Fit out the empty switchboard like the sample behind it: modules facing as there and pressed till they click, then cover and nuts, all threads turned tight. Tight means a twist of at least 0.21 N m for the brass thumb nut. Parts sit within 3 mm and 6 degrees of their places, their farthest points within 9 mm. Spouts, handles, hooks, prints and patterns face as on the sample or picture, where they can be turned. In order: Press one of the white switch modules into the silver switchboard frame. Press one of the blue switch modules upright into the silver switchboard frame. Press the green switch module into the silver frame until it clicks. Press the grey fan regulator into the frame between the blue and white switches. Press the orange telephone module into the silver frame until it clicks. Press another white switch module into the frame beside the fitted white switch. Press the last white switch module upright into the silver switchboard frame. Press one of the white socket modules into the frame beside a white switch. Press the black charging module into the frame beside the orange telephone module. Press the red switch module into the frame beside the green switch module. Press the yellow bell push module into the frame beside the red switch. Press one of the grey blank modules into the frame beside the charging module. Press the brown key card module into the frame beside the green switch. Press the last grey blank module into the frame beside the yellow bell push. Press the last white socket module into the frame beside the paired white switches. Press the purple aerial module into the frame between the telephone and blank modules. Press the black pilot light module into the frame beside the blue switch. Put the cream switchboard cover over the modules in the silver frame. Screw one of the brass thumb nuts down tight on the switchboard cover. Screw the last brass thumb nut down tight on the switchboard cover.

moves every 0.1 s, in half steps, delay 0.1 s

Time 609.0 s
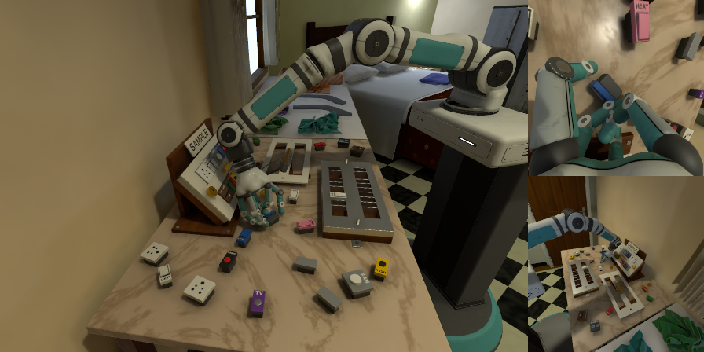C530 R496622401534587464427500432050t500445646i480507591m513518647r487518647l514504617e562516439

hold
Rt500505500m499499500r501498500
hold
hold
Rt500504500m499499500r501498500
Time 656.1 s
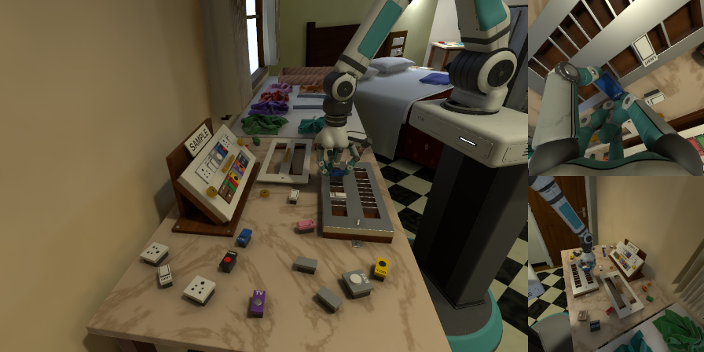C530 R546604436500600500401500515035t500456647i480507591m509513648r491513647l514504617e606459447

R501498502502500499500
hold
R502498501500500500500
hold
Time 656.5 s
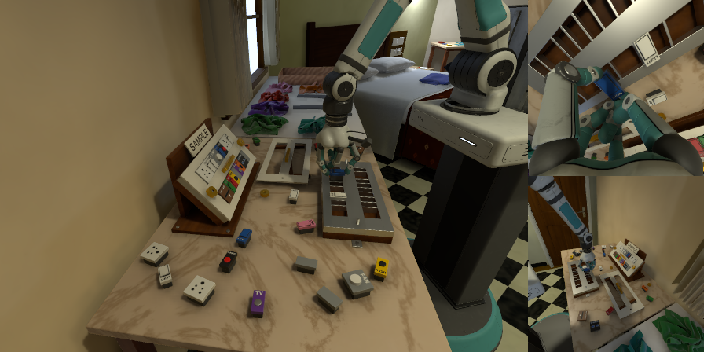C530 R546604436501600501401500515035t500456647i480507591m509513648r491513647l514504617e606459446

R501498502
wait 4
R503506503495500505500
R505512505492500508500
R506516508494500507500
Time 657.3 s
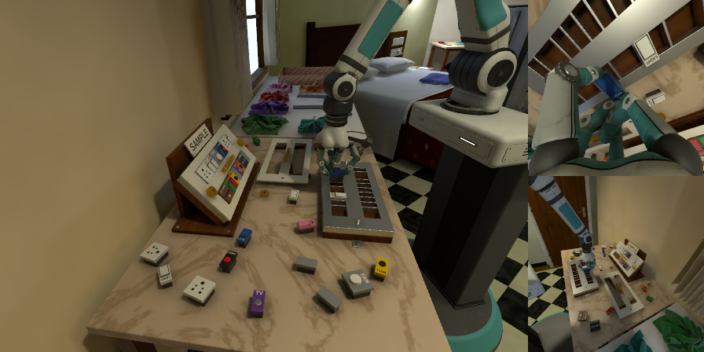C530 R546604436499600499401499515035t500456647i480507591m509513648r491513647l514504617e606459447

R503520503
R502520501
R500514500
R501510502
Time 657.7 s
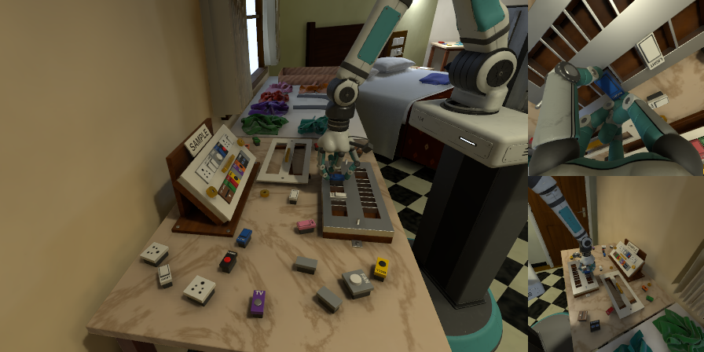C530 R547609437496600497401497515035t500456647i480507591m509513648r491513647l514504617e604460447

R501508502
R501512502
R501514502
hold
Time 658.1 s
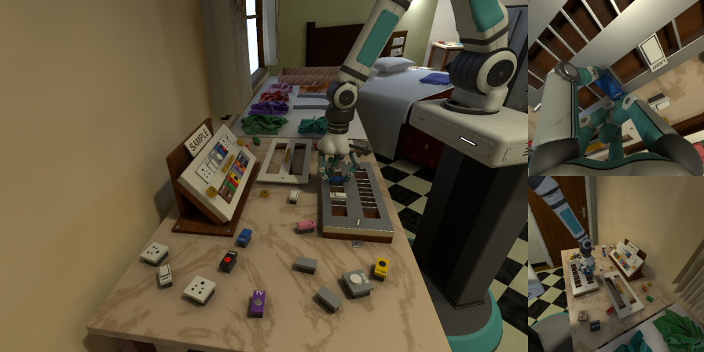C530 R547610437496600497401497515034t500455647i480507591m508513648r491513647l514504617e602461447

hold
hold
Rt500509500m501499499r501498500
Rm502499499r502496499
Rr502495498
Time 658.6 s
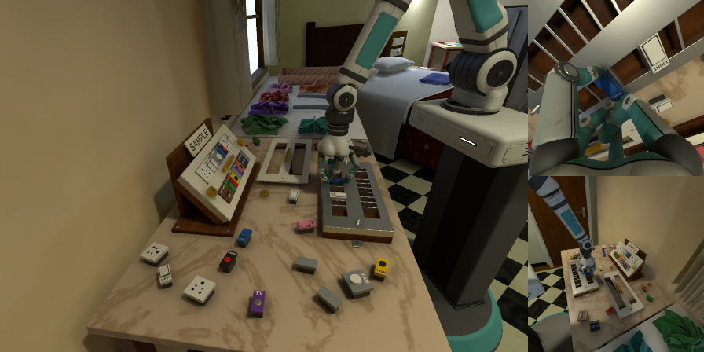C530 R547611437497600497401497515035t500455647i480507591m509513648r491513647l514504617e601462447

Rm502496498r502493497
Rt500509499m501494497r501491496
Rm500492497r501490496
hold
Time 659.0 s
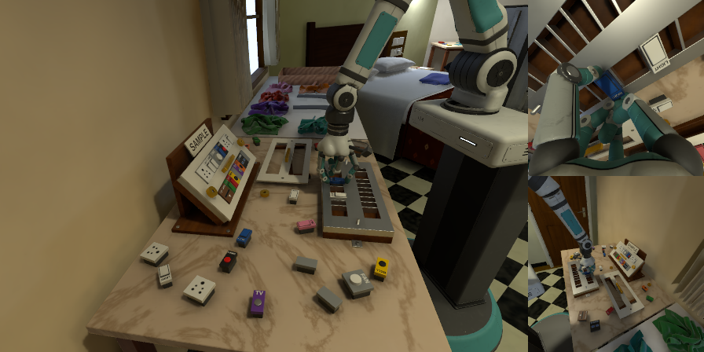C530 R547611437497600497401497515035t500455649i480507591m509513647r492513647l514504617e601462447

hold
hold
R502504501m498500501r499500500
Rt500510499
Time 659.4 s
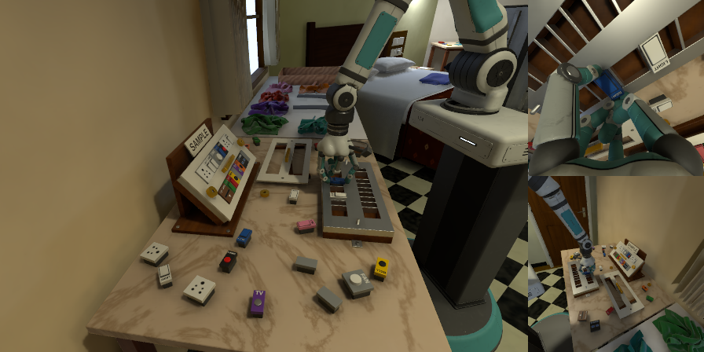C530 R547611437497600497401497515034t500453649i480507591m509512646r492511647l514504617e601462447

R504506499m497499500r499499499
R502510501m498497499
R502514501m499494498r499495498
R502514501m500492497r500493498
